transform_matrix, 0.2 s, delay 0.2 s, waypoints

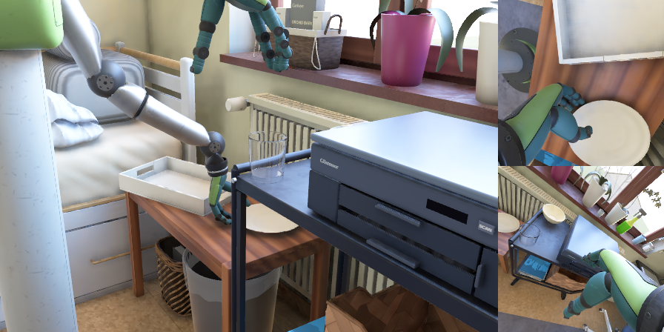R 361 -380 1037, 0 0 -100, 99 12 0, 96, tips 15 -12 123, 21 106 124, 4 106 125, -13 107 122, -28 104 102. L 543 206 522, 71 -23 -67, 64 -20 74, 51, tips 15 -15 125, 21 -78 126, 4 -84 127, -12 -78 122, -28 -81 109. Camera 165 -1038 1130, 29 89 -34, 95 -31 1
right matrix: -0.117 0.993 0.000 0.361 0.993 0.117 0.000 -0.380 0.000 0.000 -1.000 1.037; gripper: 0.096; thumb: 0.015 -0.012 0.123; index: 0.021 0.106 0.124; middle: 0.004 0.106 0.125; ring: -0.013 0.107 0.122; little: -0.028 0.104 0.102
left matrix: 0.305 0.637 0.707 0.543 0.952 -0.199 -0.232 0.206 -0.007 0.744 -0.668 0.522; gripper: 0.051; thumb: 0.015 -0.015 0.125; index: 0.021 -0.078 0.126; middle: 0.004 -0.084 0.127; ring: -0.012 -0.078 0.122; little: -0.028 -0.081 0.109

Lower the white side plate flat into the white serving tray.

right matrix: -0.117 0.993 0.000 0.362 0.993 0.117 0.000 -0.380 0.000 0.000 -1.000 1.038
left matrix: 0.313 0.639 0.703 0.537 0.950 -0.207 -0.234 0.208 -0.004 0.741 -0.672 0.520; gripper: 0.043; thumb: 0.015 -0.018 0.124; index: 0.021 -0.074 0.126; middle: 0.004 -0.077 0.126; ring: -0.012 -0.075 0.121; little: -0.028 -0.078 0.109
